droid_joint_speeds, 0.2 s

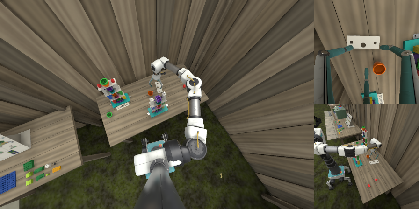R joints 97 26 -109 55 -78 76 56, 706 -153 97, 0 0 -100, -88 48 0, 98, tips 0 -56 199, 48 28 200, -48 28 199. Torso joints 284. Base. Camera 117 -22 1082, 35 -8 -93, -23 -97 0

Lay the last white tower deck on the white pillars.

[0.01, -0.03, -0.01, 0.00, -0.01, 0.01, 0.03, 0.43, 0.000, 0.000, 0.000, 0.000, 0.000, 0.000, 0.000, 0.000, 0.000, 0.000, 0.125, -0.071, -0.19]
